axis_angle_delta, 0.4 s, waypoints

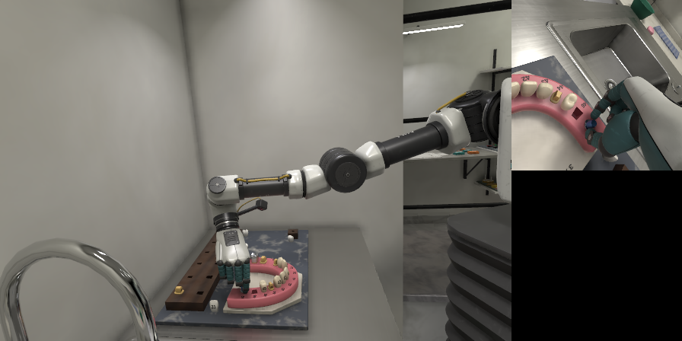R 595 -250 70, 0 2 -100, -3 100 2, 7, tips 14 31 123, 17 61 124, 7 45 70, -10 42 62, -22 41 56. Base. Camera 663 427 486, -18 -96 -19, -98 20 -9

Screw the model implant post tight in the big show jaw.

position: 0.0 0.0 0.0; gripper: 0.0; thumb: -0.5 1.1 -0.1; index: 0.7 -1.0 -0.2; middle: 0.0 0.0 -0.1; ring: 0.0 0.0 -0.1; little: 0.0 0.0 0.0
base: 0.0 0.0 0.0
